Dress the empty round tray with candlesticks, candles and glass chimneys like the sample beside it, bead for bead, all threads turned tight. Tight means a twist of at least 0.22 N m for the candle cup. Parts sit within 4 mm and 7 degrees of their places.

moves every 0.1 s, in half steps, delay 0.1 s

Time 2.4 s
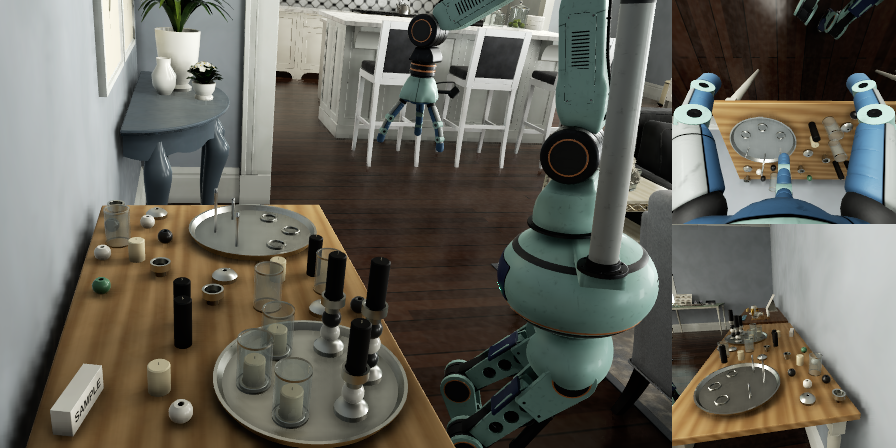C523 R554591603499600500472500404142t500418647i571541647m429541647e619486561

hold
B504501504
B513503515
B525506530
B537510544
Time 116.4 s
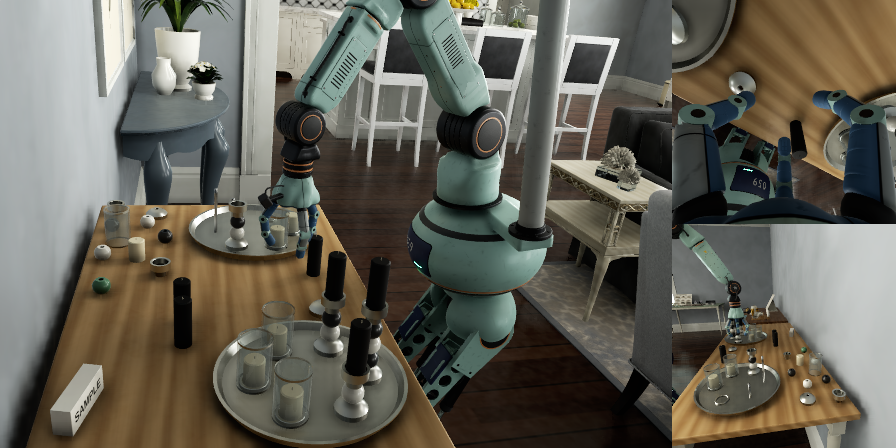C523 R493635524500600501458499591073t500455646i539522646m462523646e537504557

R572558454498476499500
R556560464498476499500
R538558476498476499500
R523548486500476500500
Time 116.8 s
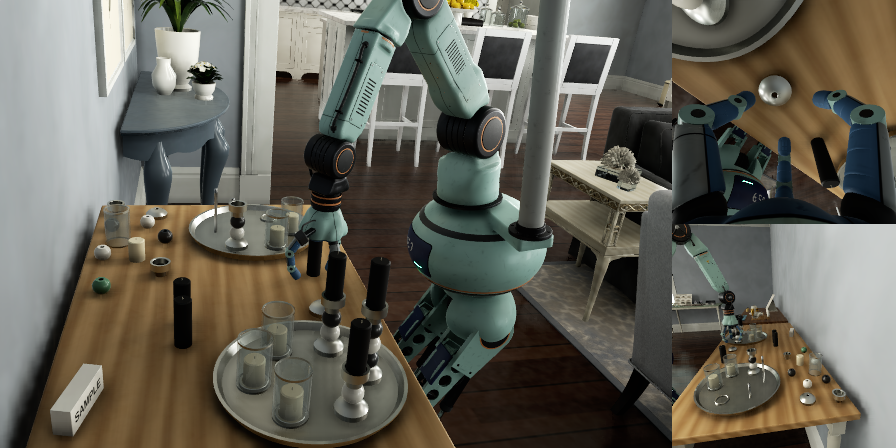C523 R506648516500600500442500582073t500455646i539522646m462523646e535509548

R510532495500478500500
R502516499498488499500
hold
hold
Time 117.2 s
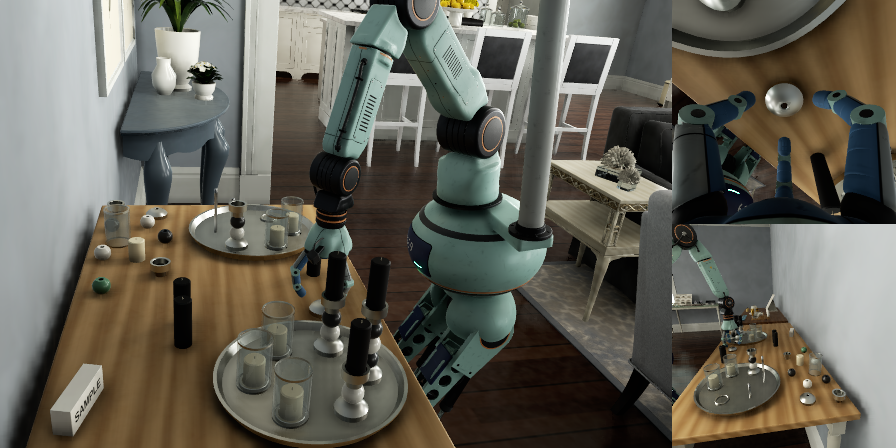C523 R507652515500600500434500575073t500455646i539522646m462523646e534512545

R500500500500500500500
R500502500
R500510500500498500500
R498520499
R498530499500498500500
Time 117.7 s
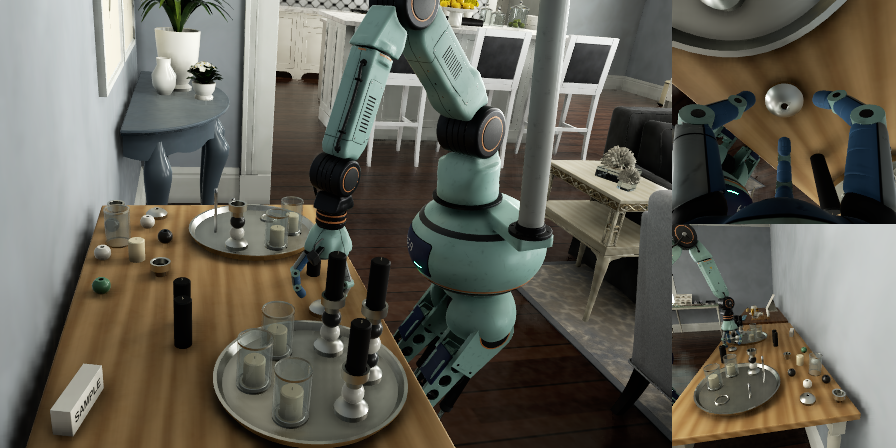C523 R507654515500600500433500574073t500455646i539522646m462523646e532513544

R499534502
R500530500
R500524500t500506500i495497500m505497500
R500516500t500512500i490494500m510494500
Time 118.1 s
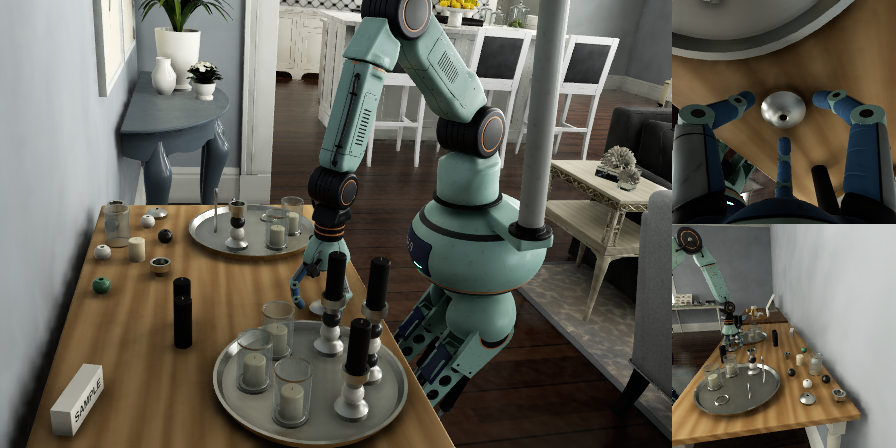C523 R507661515500600500433500574073t500455646i539522646m462523646e529518541

R500508500t500512500i490494500
R500504500501500498500t500512500i490494500m510494500
Rt500501500i490494500m509494500
Rt500501499i498499499m502498499
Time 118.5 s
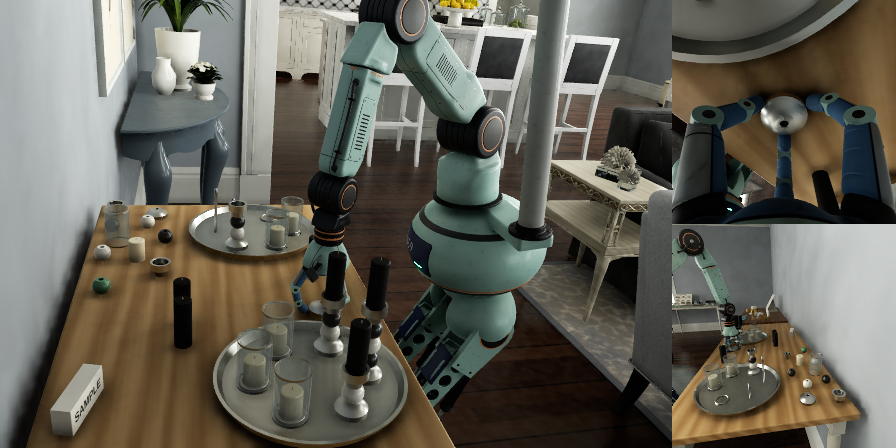C523 R507662515500600500433500574051t500468647i530517646m471517646e529519541

Rt500505498i494497498m506496498
Rt500511496i489495496m511494495
Rt500511497m512493496
R502502501t500511497i487493496m513492495
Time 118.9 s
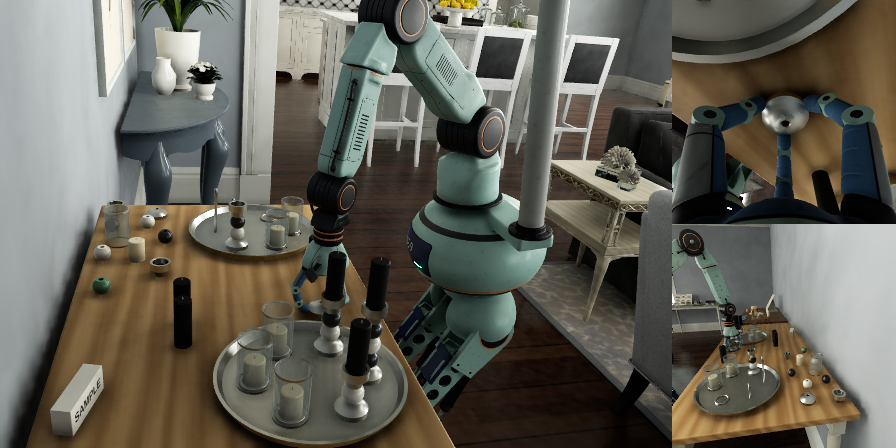C523 R507662515500600500433500574048t500469646i529516645m472516646e529519541

R502492501
R501478502m512492496
R498458506
R494440515i488494497
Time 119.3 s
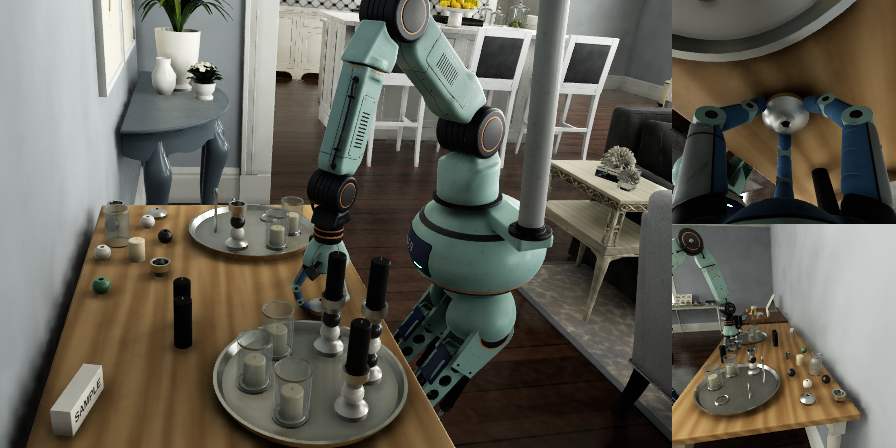C523 R507659515500600500433500574048t500469646i529516645m472517646e531515543

R485428531
R477424550
R469428562
R467436572
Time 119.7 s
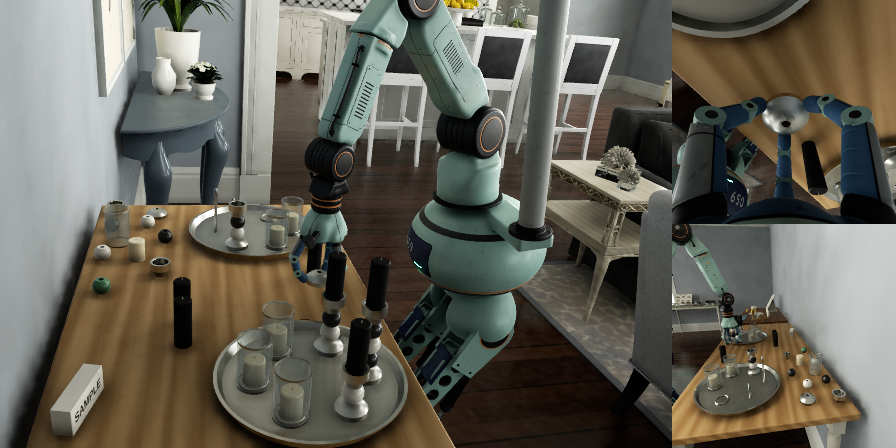C523 R503643524500600500433500574048t500469646i529516646m472517646e537504556

R463444577
R462452579
R459456584
R459460584
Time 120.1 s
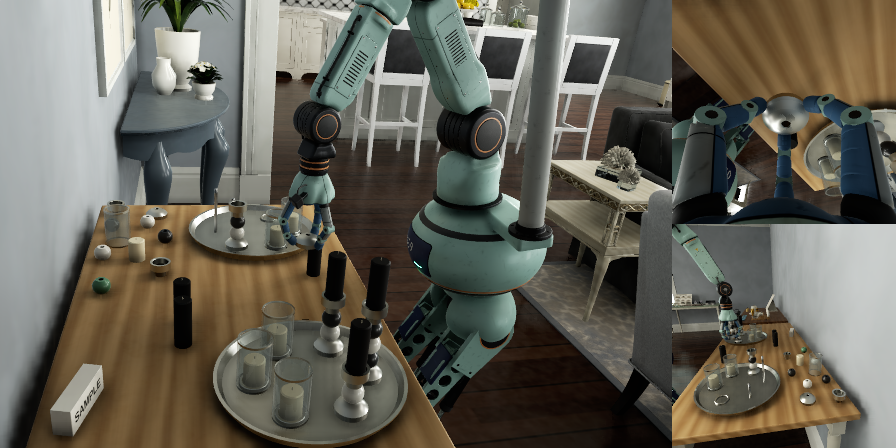C523 R495631541501600499433501574048t500469646i529516646m472517646e541498568

R458464586
R458468588
R456472587
R456476587
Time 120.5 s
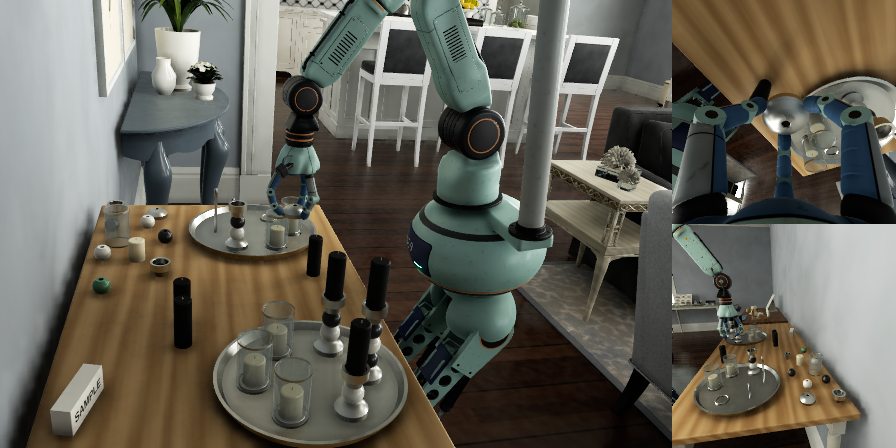C523 R486624560501600499433501574048t500469646i529516646m472517646e542496576

R455478591
R458484588
R463490577
R469496564
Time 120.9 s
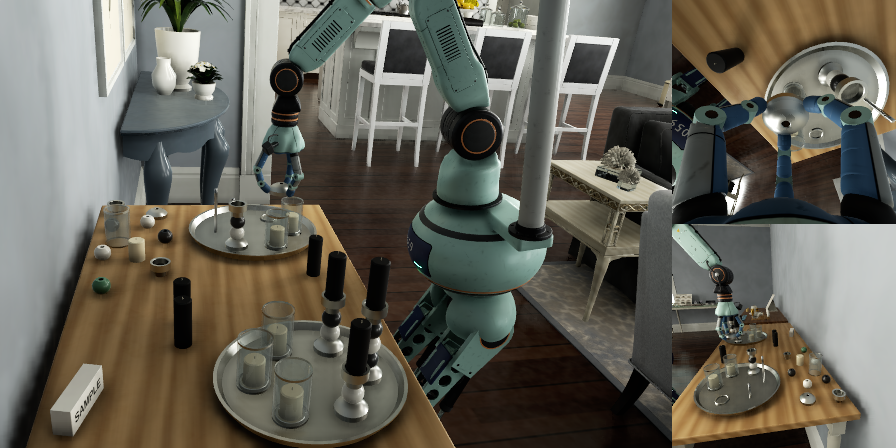C523 R476619579501600499433501574048t500469646i529516646m472517646e539497582

R478502548
R485506531
hold
R498500501t500509497i487494496m513491495
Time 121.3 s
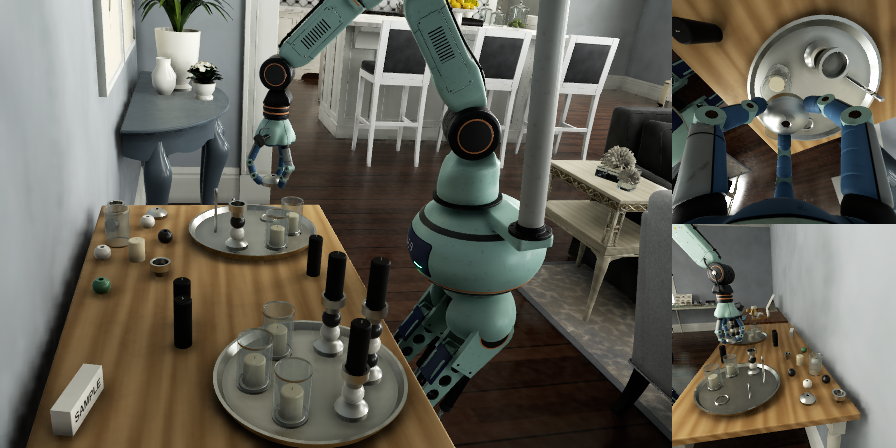C523 R472620588501600500433501574048t500469646i529516646m472517646e536499585

R500500500
R500500500
hold
hold
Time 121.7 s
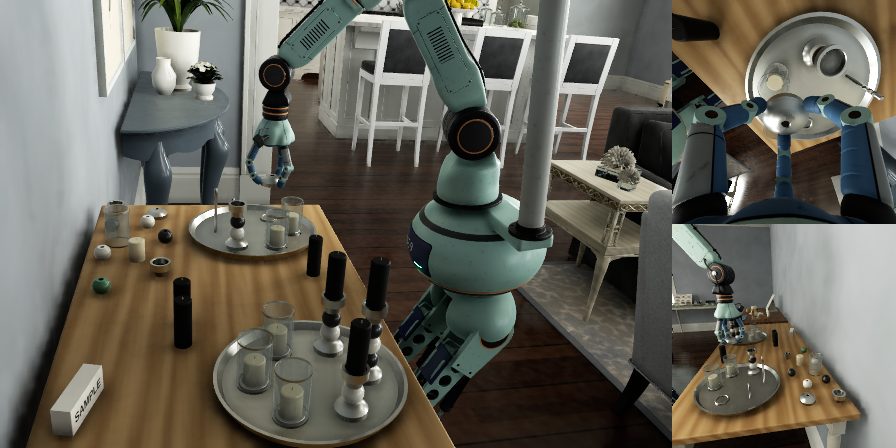C523 R472620588500600500433500574048t500469646i528517646m472516646e536499585

hold
R501500498
hold
R500500500
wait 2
B502498500
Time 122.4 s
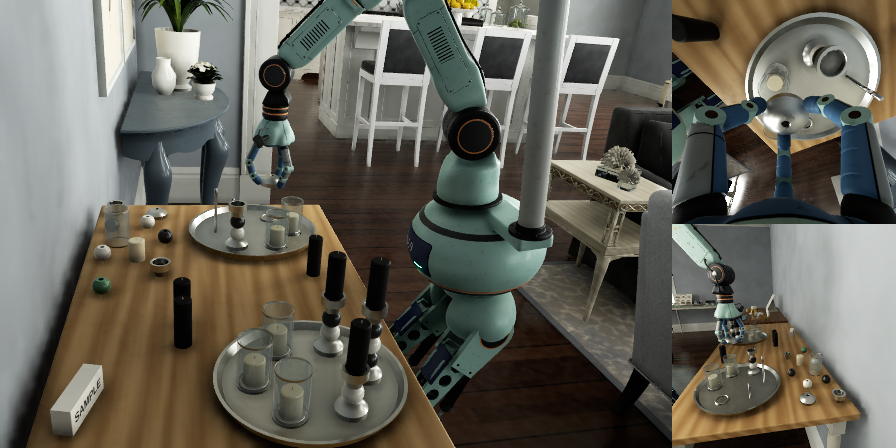C523 R472620588500600500433500574048t500469646i528517646m472516646e536499584

B510492500
B520485500
B529477500
B535472500
